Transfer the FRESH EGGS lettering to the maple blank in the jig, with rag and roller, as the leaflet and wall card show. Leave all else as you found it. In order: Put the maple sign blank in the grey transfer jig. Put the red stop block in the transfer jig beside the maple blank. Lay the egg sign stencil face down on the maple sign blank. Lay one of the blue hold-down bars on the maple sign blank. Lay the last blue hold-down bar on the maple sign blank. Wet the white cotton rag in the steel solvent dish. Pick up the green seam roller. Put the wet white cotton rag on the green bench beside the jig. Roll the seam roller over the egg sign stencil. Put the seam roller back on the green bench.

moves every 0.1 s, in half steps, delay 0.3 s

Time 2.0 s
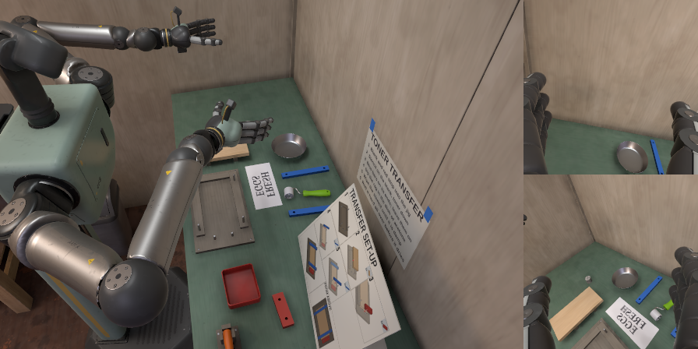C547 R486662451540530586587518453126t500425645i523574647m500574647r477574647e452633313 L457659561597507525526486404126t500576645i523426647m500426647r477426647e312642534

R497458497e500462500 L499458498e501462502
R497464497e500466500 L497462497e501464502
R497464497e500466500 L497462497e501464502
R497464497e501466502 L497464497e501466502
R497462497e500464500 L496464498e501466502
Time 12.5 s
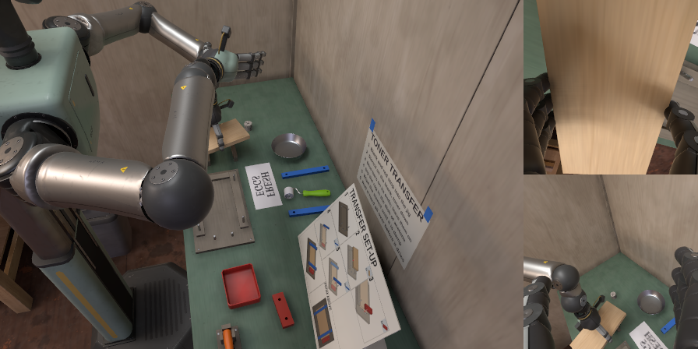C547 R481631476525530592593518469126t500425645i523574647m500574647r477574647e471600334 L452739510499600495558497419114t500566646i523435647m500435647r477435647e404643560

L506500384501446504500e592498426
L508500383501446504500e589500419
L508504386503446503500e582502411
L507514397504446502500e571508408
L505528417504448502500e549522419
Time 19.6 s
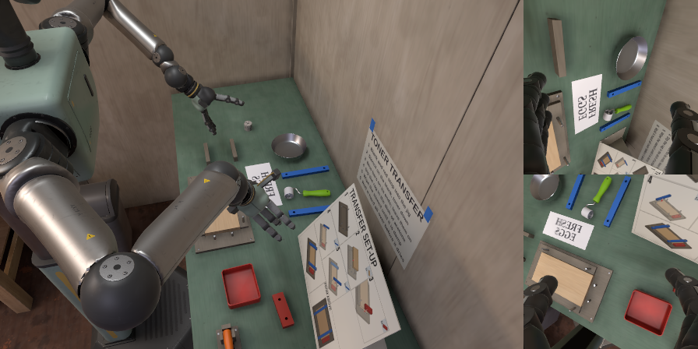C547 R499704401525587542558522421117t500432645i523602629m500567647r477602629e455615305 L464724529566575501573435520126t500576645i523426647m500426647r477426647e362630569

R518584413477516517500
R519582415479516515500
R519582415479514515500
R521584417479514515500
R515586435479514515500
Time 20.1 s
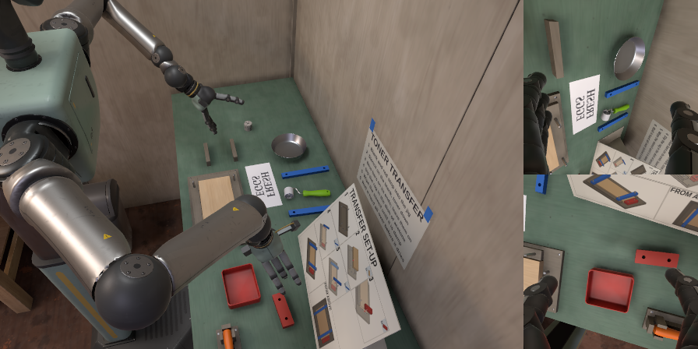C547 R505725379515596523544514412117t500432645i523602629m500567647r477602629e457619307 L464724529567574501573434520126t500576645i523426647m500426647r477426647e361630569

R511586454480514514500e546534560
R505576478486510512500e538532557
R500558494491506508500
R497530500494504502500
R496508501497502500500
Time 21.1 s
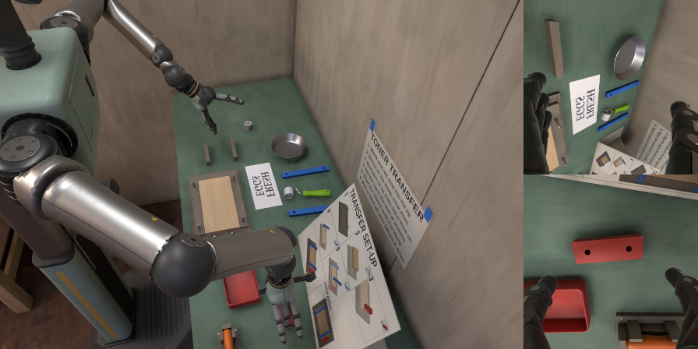C547 R509754361500600500529500404117t500432645i523602629m500567647r477602629e469631324 L464724528567574501573434520126t500576645i523426647m500426647r477426647e361630569

R499496498
hold
R497498497
hold
hold
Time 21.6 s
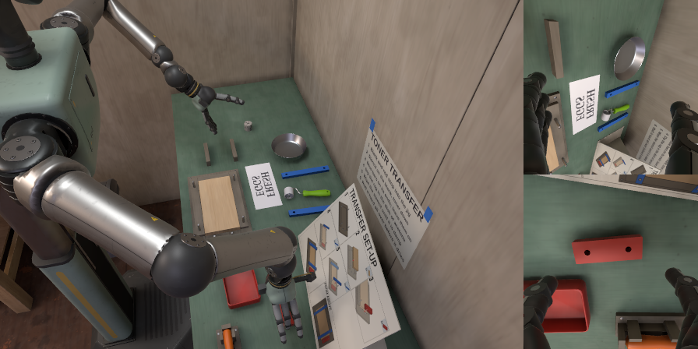C547 R510754361500600500529500404117t500432645i523602629m500567647r477602629e469631324 L464724529567574501573434520126t500576645i523426647m500426647r477426647e361630569

R502522506
R508544512
R505556512
R504554507
R500546503
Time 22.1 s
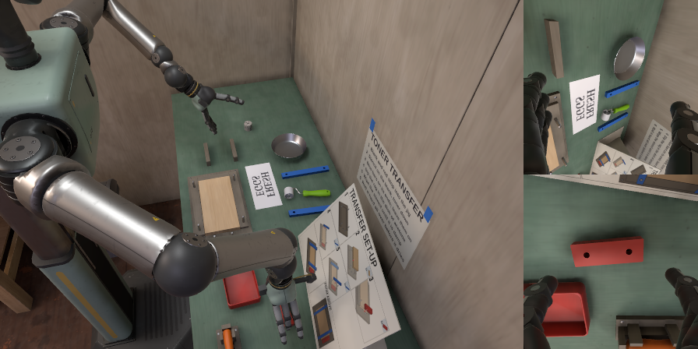C547 R510759362500600500529500404117t500432645i523602629m500567647r477602629e470634327 L464724528567574501573434520126t500576645i523426647m500426647r477426647e361630569

R497534500
R497518500
R497506500
hold
hold
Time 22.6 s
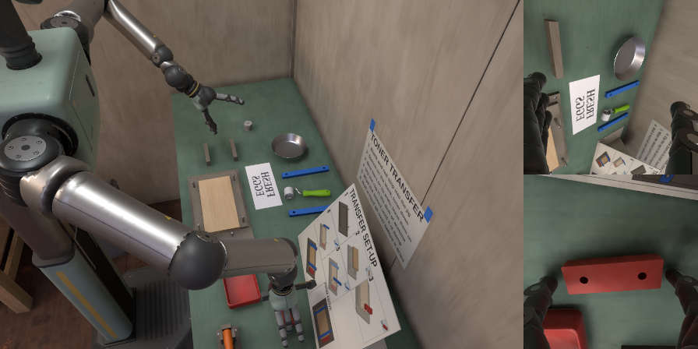C547 R511770363500600500529500404118t500432645i523602629m500567646r477602629e472641332 L464724529567574501573434520126t500576645i523426647m500426647r477426647e361630569

Rt500503500m500497500
Rt500507500m500494500
Rt500510500m500491500
Rt500511500m500488500
Rt500509500m500487500
Rt500507500m500493501
Rm500497501
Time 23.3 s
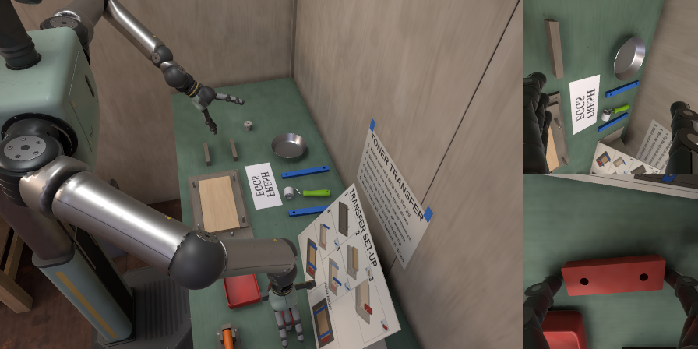C547 R511770363500600500529500404104t500439645i523602629m500561646r477602629e472641332 L464724529567574501573434520126t500576645i523426647m500426647r477426647e361630569

Rt500507502i500499501m500478501r500499501
Rt500520502i500497503m500458496r500497503
Rt500531500i500494505m500444489r500494505 L499498498
Rt500532499i500494505m500448489r500494505
Rt500535497i500494505m500448488r500494505
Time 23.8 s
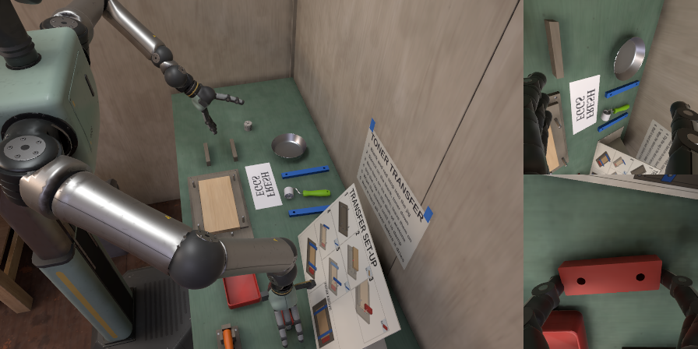C547 R511770363500600500529500404095t500442645i523602629m500555646r477602629e472641332 L464724529567574501573434520126t500576645i523426647m500426647r477426647e361630569

Rt500532498i500494505m500452490r500494505
Rt500529499i500493505m500454492r500493505
Rt500526499i500493504m500457493r500493504
R497498500t500522500i500493504m500463495r500493504
R497476500t500520500i500493504m500465496r500493504
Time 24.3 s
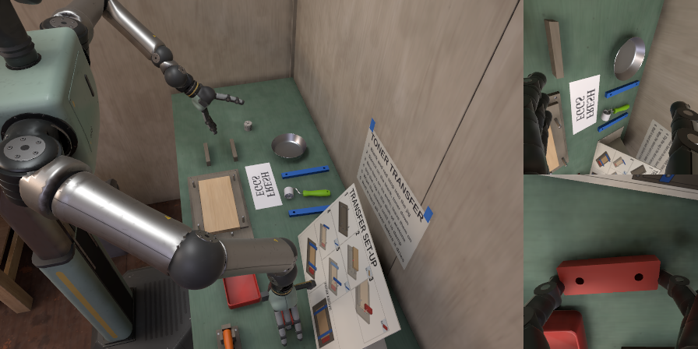C547 R511770362500600500529500404093t500442645i523593637m500553646r477593637e472641332 L464724529567574501573434520126t500576645i523426647m500426647r477426647e361630569

R499446498t500519501i500493504m500468497r500493504
R499414498500502500500t500518501i500493504m500470498r500493504
R497392500500508500500i500494503m500471498r500494503
R492390506500526500500t500518501
R482408518501542502500t500521501m500468497
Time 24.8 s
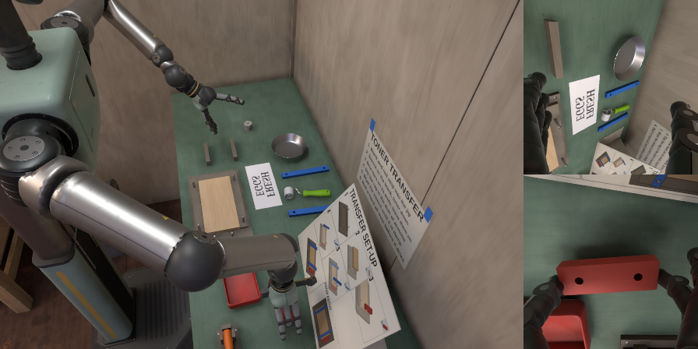C547 R511759363500600500529500404094t500441645i523582643m500553646r477582643e471635327 L464724529567574501573434520126t500576645i523426647m500426647r477426647e361630569

R461444549501550502500t500530500m500456493
R440482578500552503500t500536498m500448488e514498522
R430500594500552503500t500537497m500446487
R427502596500552500500
R424502596500554500500t500537497
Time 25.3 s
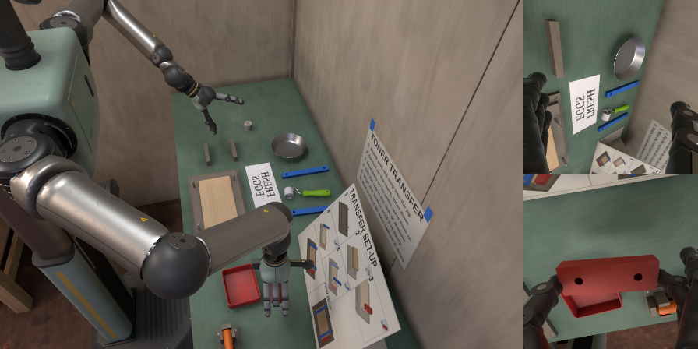C547 R505741370500600501497501400093t500442645i523578645m500553646r477578645e468626321 L464723528567574501573434520126t500576645i523426647m500426647r477426647e361630569

R425502593501554502500
R426502592501552502500
R425502593501552502500
R424502596501554502500e525528584
R427504594501554502500e520530588
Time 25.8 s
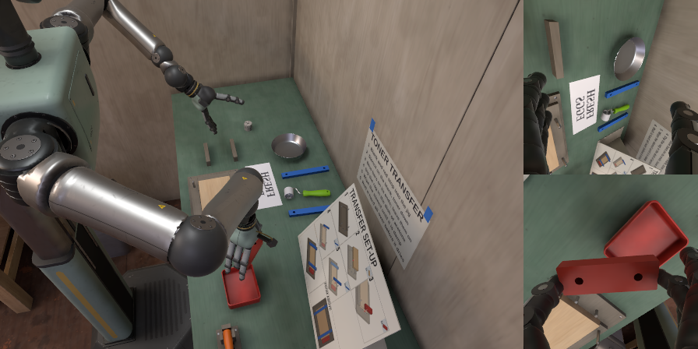C547 R485741396500600500450500414093t500442645i523578645m500553646r477578645e474631333 L464724529567574501573434520126t500576645i523426647m500426647r477426647e361630569

R432514584500552500500e513536586
R442526571500552500500
R462550545501550502500
R480572520501546502500
R494570502502536499500
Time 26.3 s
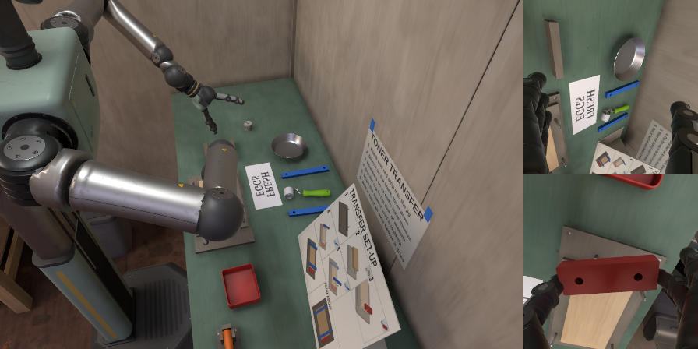C547 R466744421500600500415500448093t500442645i523578645m500553646r477578645e479640354 L464724529567574501573434520126t500576645i523426647m500426647r477426647e361630569

R499554498502524499500
R499528496500512500500
R497508497500504500500
hold
R499498498
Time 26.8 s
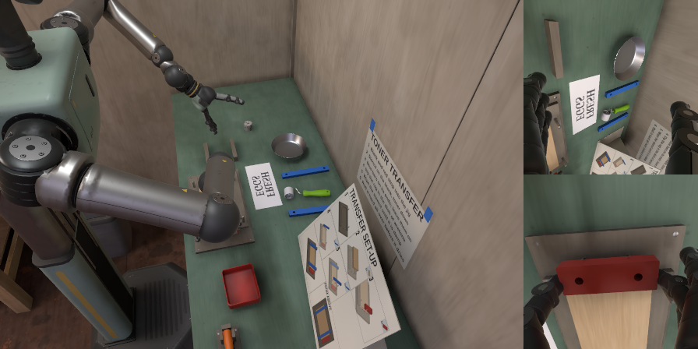C547 R463760425500600500402500479093t500442645i523578645m500553646r477578645e476653362 L464724529567574501573434520126t500576645i523426647m500426647r477426647e361630569

hold
R503502497
R507506496
hold
hold
hold
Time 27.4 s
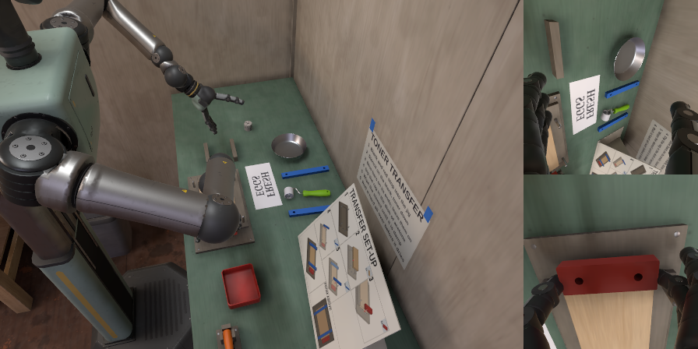C547 R463761425500600500402500480093t500442645i523578645m500553646r477578645e476654362 L464724529567574501573434520126t500576645i523426647m500426647r477426647e361630569

R499500498
hold
R499504498
R499508498
R499512498502498499500
R499510498
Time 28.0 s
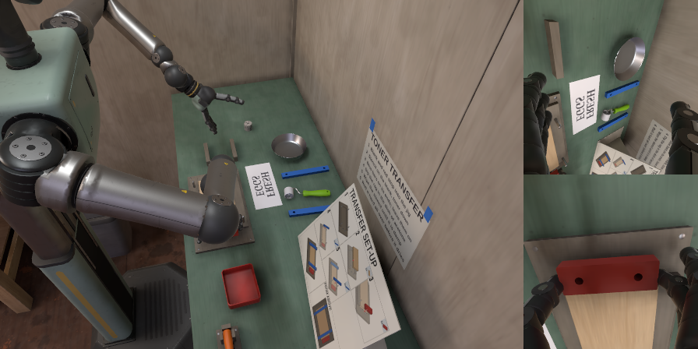C547 R464762425500600500402500480093t500442645i523578645m500553646r477578645e476654362 L464724529567574501573434520126t500576645i523426647m500426647r477426647e361630569

R497506497
hold
hold
hold
hold
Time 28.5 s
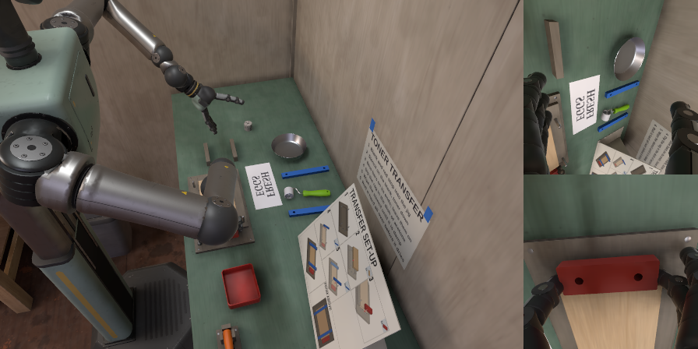C547 R464764425500600501402500479093t500442645i523578645m500553646r477578645e475656362 L464724529567574501573434520126t500576645i523426647m500426647r477426647e361630569

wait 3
R497506497
R497512497
R497510497
hold
R496506498499500498500
hold
hold
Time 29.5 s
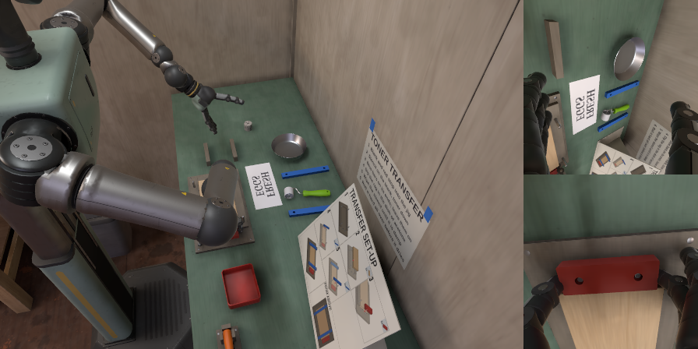C547 R464765425499600501402499479093t500442645i523578645m500553646r477579645e475657362 L464724529567574501573434520126t500576645i523426647m500426647r477426647e361630569

R496500495t500528499m500458493
R496498495t500510501m500485500r500499500
R497498497t500499500m500500501r500501500
Rm500501500r500501500
Rt500499500
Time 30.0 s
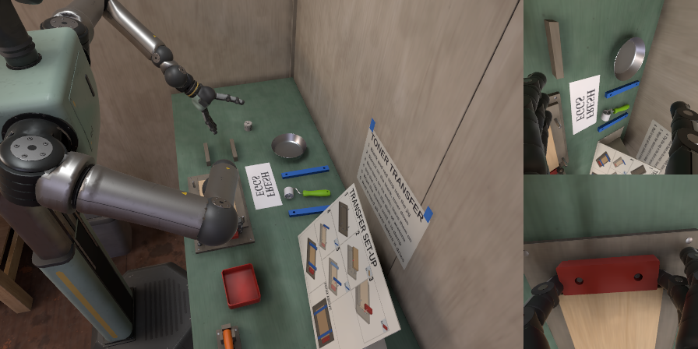C547 R464765425498600500402499479093t500442645i523578645m500553646r477579645e475657362 L464724529567574501573434520126t500576645i523426647m500426647r477426647e361630569

Rm500499500
Rt500498501m500502500
Rt500493500i500508496m500508500r500508496
Rt500488500i500514492m500514500r500511494
Rt500491500i500516491m500511500r500520486
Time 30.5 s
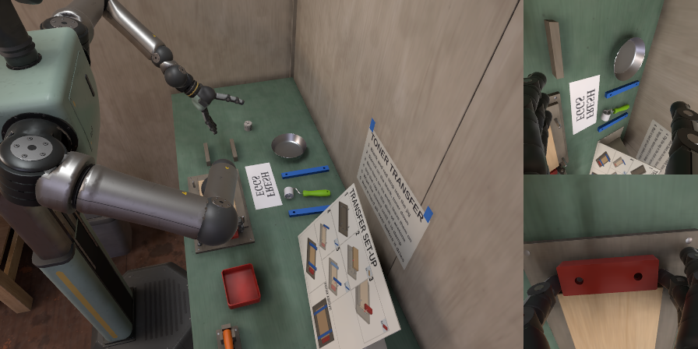C547 R464765425499600500402499479099t500439645i523578645m500555646r477580645e475657362 L464724529567574501573434520126t500576645i523426647m500426647r477426647e361630569

Rt500496500i500513491m500505500r500517488
R499498498i500511492r500511491
Rt500502500i500504496
R499498498i500507494
R499494498i500504496r500501499
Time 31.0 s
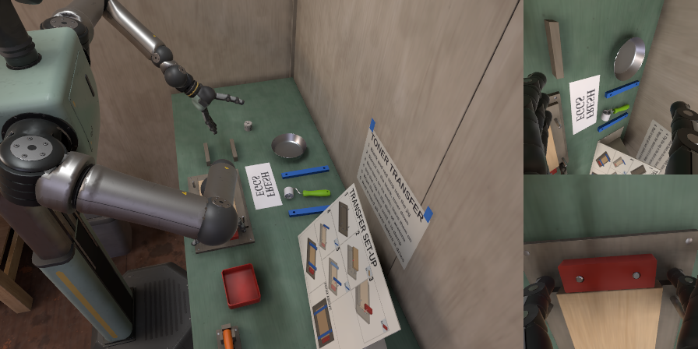C547 R464765425500600500402500479122t500429645i523596635m500568647r477599632e475657362 L464724529567574501573434520126t500576645i523426647m500426647r477426647e361630569

R499470498 L497498500
R499442498i500503498 L496498501
R499412496502500496500e517448489 L496498501
R501394492504500489500e519436479
R518400466510500478500
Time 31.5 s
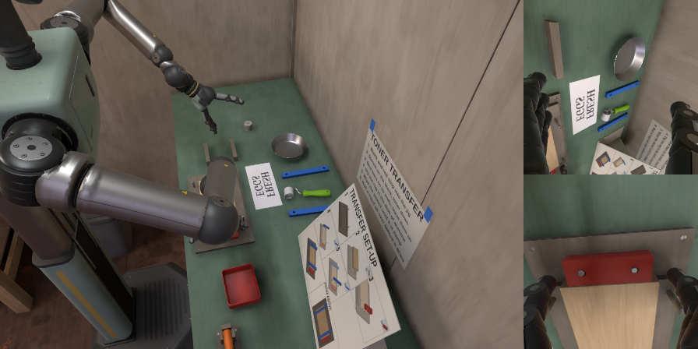C547 R464759425500600500402500479120t500430645i523602630m500568647r477602629e476653361 L464724529567574501573434520126t500576645i523426647m500426647r477426647e361630569

R537424432512500471500
R550450407514500470500
R559464394514500470500
R561470390512500468500
R559472394512500468500e407476348
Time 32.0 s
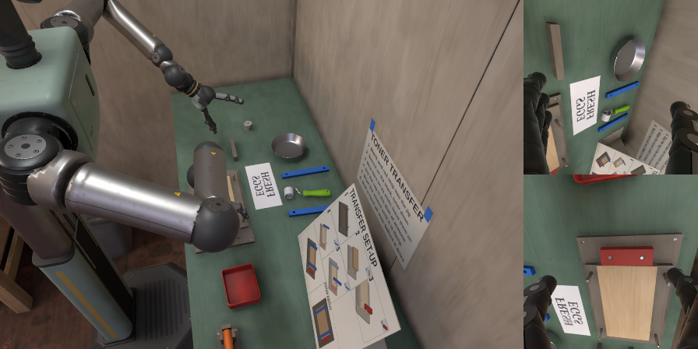C547 R469738417517598508404518479120t500430645i523601630m500568647r477602629e477641349 L463724530567574501573434520126t500576645i523426647m500426647r477426647e361630569

R559474394514500470500
R561472396514500470500
R558472395512500471500
R558474398512500471500
R545480420510500475500
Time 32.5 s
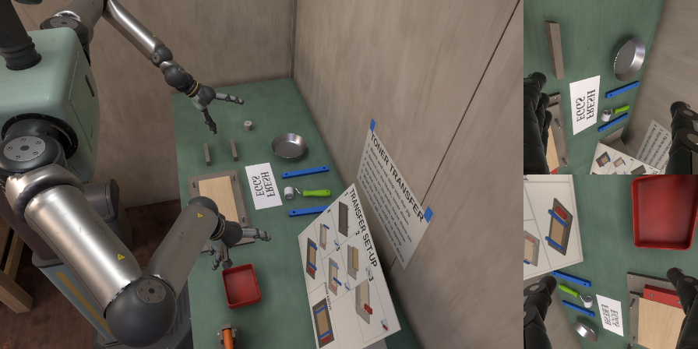C547 R487730388543588520413547484120t500430645i523601630m500568647r477602629e456634307 L463724529567574501573434520126t500576645i523426647m500426647r477426647e361630569

R533484446508500482500
R518492474505498490500 L498500501
R506498492
hold
R497498500
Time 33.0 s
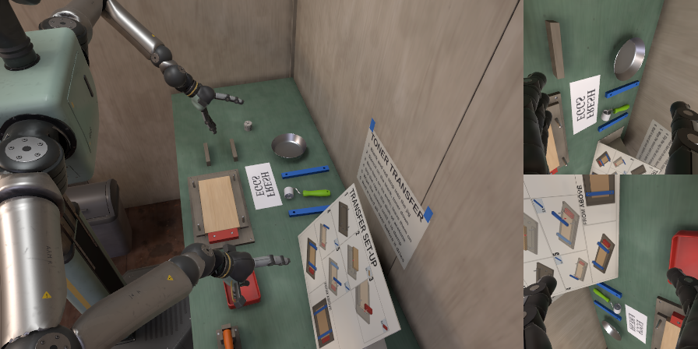C547 R499724368560575527424565489120t500430645i523601630m500568647r477602629e428630288 L463723529567574501573434520126t500576645i523426647m500426647r477426647e361630569

hold
hold
hold
R497498503
L496500498
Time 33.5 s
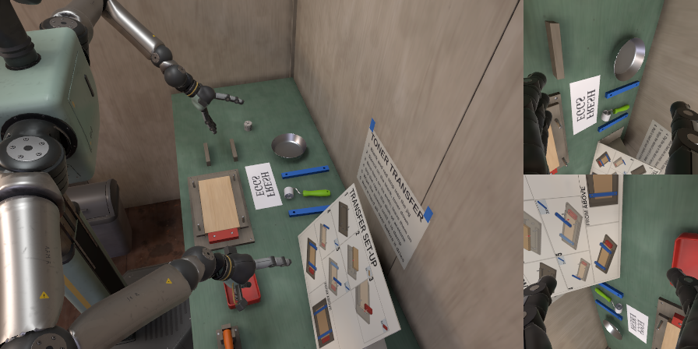C547 R500724368560574528425565489120t500430645i523601630m500568647r477602629e426630287 L463724529567574501573434520126t500576645i523426647m500426647r477426647e361630569

hold
L497498500
hold
B500504500
B501516499
B502532498
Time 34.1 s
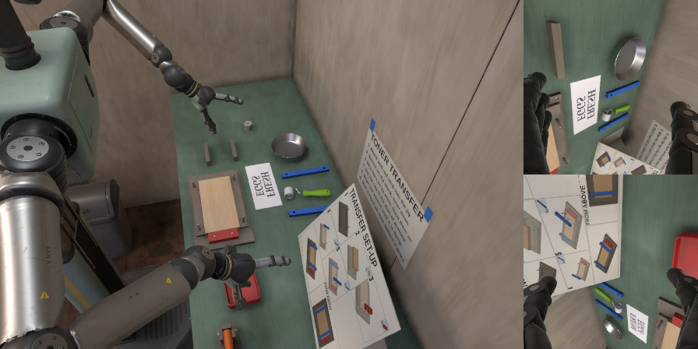C547 R500724368560574528425565489120t500430645i523601630m500568647r477602629e427630287 L463724529567574501573434520126t500576645i523426647m500426647r477426647e361630569

B503544497
B503551496
B503549496
B503543497
B502529498
